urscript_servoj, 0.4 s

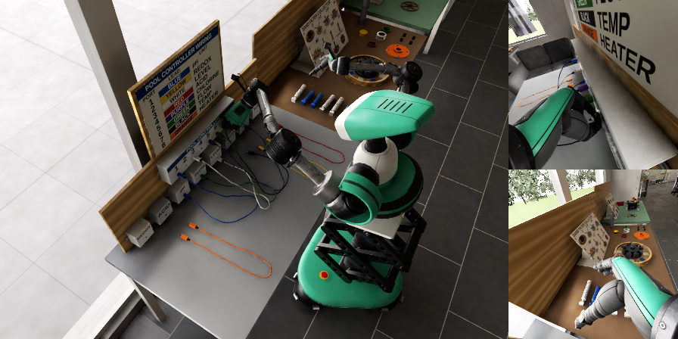R joints 149 86 -111 133 -128 103 -42, 494 -400 264, 70 1 -71, 1 -100 0, 96, tips 15 -12 123, 21 106 124, 4 106 125, -13 107 122, -28 104 102. L joints 131 3 -117 60 -96 99 -36, 674 88 208, 42 2 -91, -1 -100 -3, 0, tips 16 -36 124, 16 -58 125, 7 -45 63, -10 -43 56, -22 -41 51. Torso joints 160. Base. Camera -14 975 1353, 32 -52 -79, -85 -53 0
servoj([2.6011, 1.5083, -1.9383, 2.3133, -2.2396, 1.7943, -0.7266]) # right
rq_move(0) # right
set_thumb([0.015, -0.012, 0.123]) # right
set_index([0.021, 0.106, 0.124]) # right
set_middle([0.004, 0.106, 0.125]) # right
set_ring([-0.013, 0.107, 0.122]) # right
set_little([-0.028, 0.104, 0.102]) # right
servoj([2.2876, 0.0585, -2.0368, 1.0549, -1.6803, 1.7366, -0.6210]) # left
rq_move(254) # left
set_thumb([0.016, -0.036, 0.124]) # left
set_index([0.016, -0.058, 0.125]) # left
set_middle([0.007, -0.045, 0.063]) # left
set_ring([-0.010, -0.043, 0.056]) # left
set_little([-0.022, -0.041, 0.051]) # left
set_torso([0.160])
set_base([0.000, 0.000, 0.0000])

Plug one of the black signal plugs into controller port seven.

servoj([2.6012, 1.5094, -1.9384, 2.3131, -2.2400, 1.7935, -0.7275]) # right
servoj([2.3153, 0.1260, -2.0224, 1.1570, -1.6838, 1.7015, -0.6341]) # left
rq_move(255) # left
set_thumb([0.020, -0.065, 0.111]) # left
set_index([0.022, -0.029, 0.110]) # left
set_middle([0.007, -0.046, 0.062]) # left
set_little([-0.022, -0.042, 0.050]) # left
set_base([0.000, 0.000, -0.0001])
